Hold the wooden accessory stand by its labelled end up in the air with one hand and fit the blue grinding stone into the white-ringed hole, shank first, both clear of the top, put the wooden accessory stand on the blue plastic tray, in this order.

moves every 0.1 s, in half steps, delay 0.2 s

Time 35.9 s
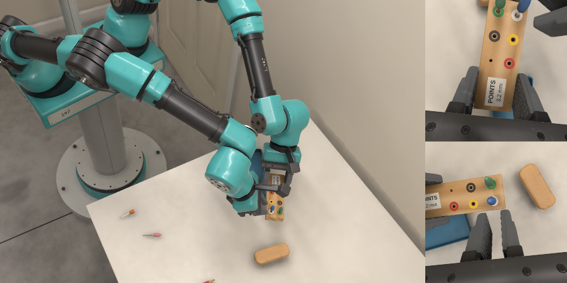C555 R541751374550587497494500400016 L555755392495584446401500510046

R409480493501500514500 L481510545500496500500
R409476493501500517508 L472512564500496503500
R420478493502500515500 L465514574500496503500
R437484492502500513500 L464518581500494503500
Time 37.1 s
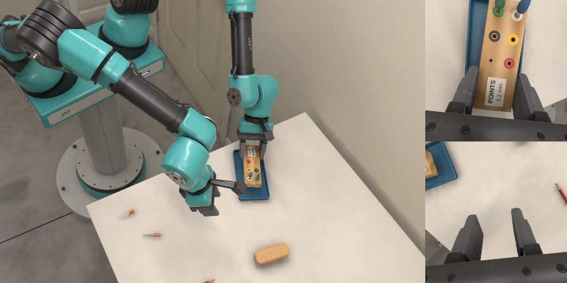C555 R513744372535593498494500400041 L542769422497584446400496499046

hold
hold
hold
L500500500
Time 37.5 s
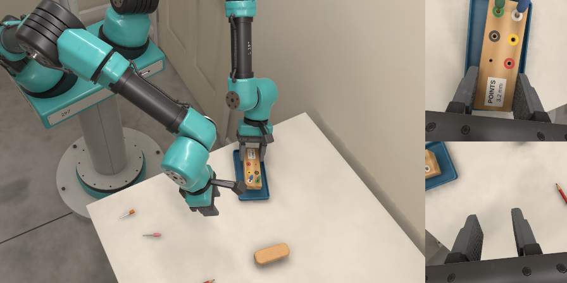C555 R513744372535593498494500400041 L542770422498584446400496498046

L499504499500504497500
L497506497500508494500
L496508496500508494500
L498508496498506496500
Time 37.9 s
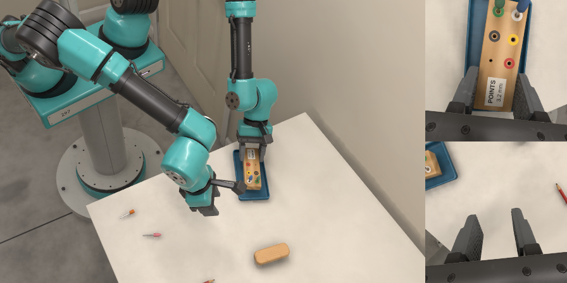C555 R513744372536593498494500400041 L542771422498584446400498501046

L500510497500504497500
L500510500
L497510500
L500508500
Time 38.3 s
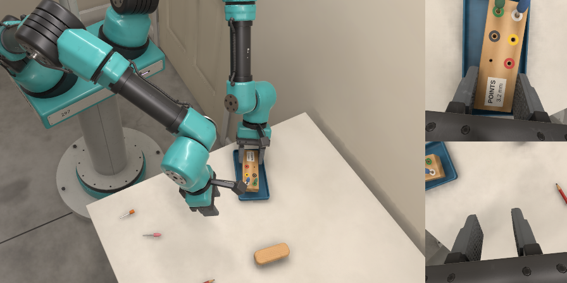C555 R513744372536593498494500400041 L541773421498584446400500504046

L500508500
L500506500
L500506500
L500506500
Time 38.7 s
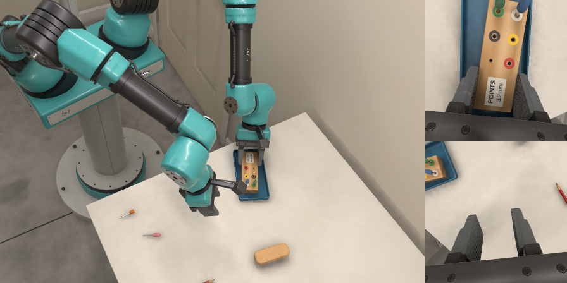C555 R513744372536593498494500400041 L541775421498584446400500504046

L500506500
L500506500
L500500500500500500500
hold
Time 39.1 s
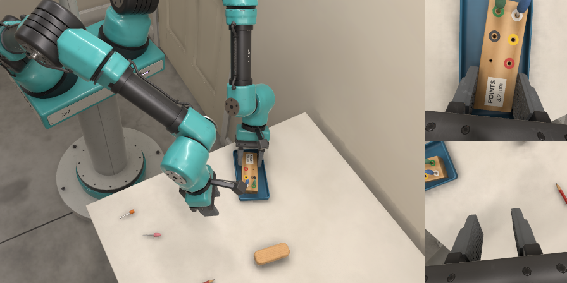C555 R513744372536593498494500400041 L541776421499584446400501503046

hold
hold
hold
hold
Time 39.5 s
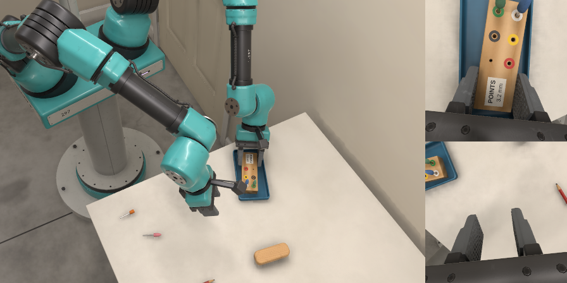C555 R513744372536593498494500400041 L541775421499584446400501503046

L500500500501500501510
L501500501501500501508
hold
L500500500
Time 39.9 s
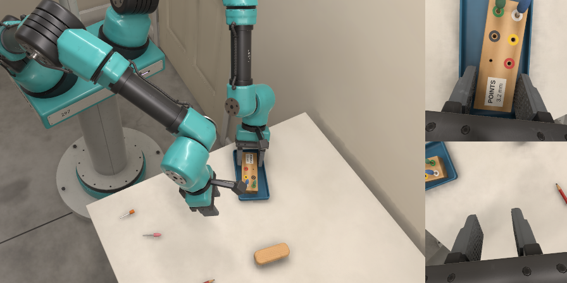C555 R513744372536593498494500400041 L541776421498584446400500503055

hold
L500496500
L500490503
L500480506
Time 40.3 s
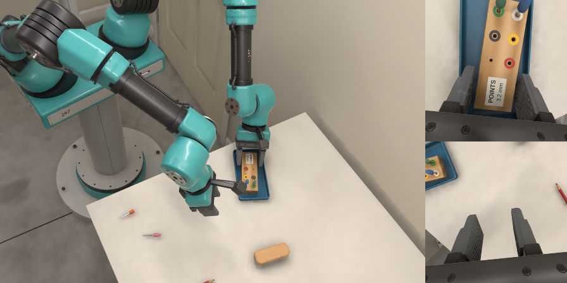C555 R513744372536593498494500400041 L541775421498584446400500503054

L499470507500500500504
L499458510
L495448514500502500510
L491438519
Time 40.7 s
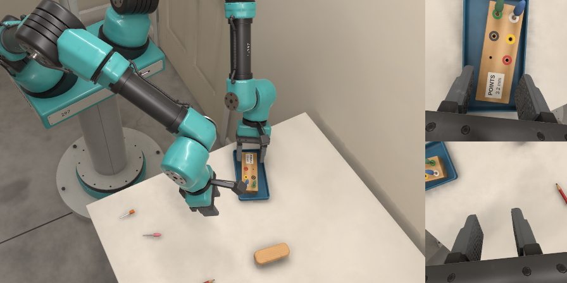C555 R513744372536593498494500400041 L541769423498584446400500503058

L488434522500500500507
L488438522
L488448519
L491462513
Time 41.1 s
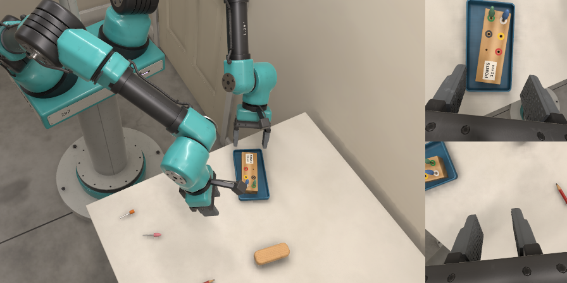C555 R513744372536593498494500400041 L539755427498584446400500504073

L495476509
hold
L499498501500500500503
hold
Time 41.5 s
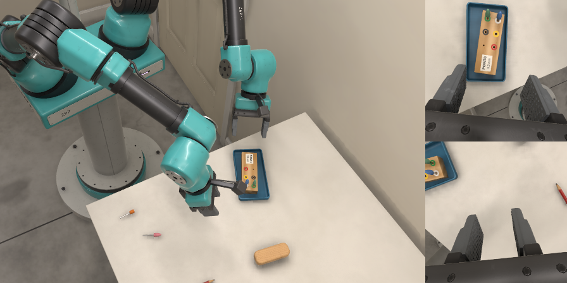C555 R513744372536593498494500400041 L538750430498584446400500504073

hold
hold
hold
hold
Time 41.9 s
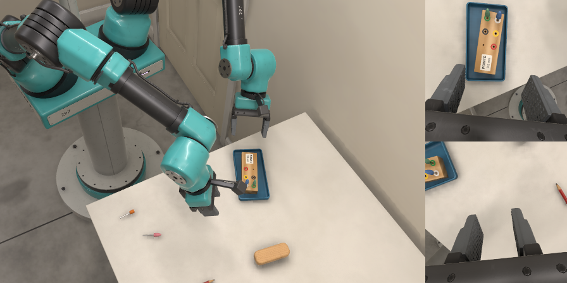C555 R513744372536593498494500400041 L538750430498584446400500504076

hold
hold
hold
hold
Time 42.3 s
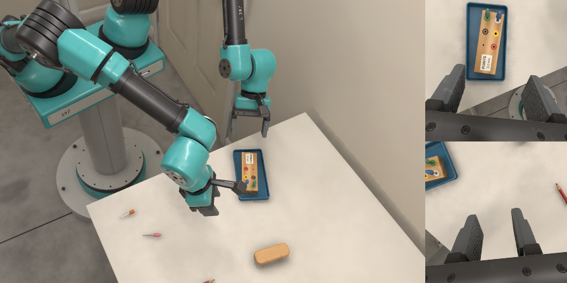C555 R513744372536593498494500400041 L538750430498584446400500504076

hold
hold
hold
hold
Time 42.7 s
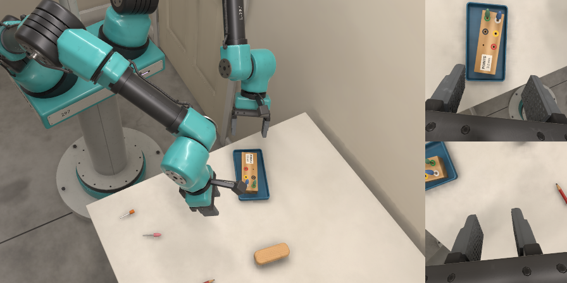C555 R513744372536593498494500400041 L538750430498584446400500504076

done
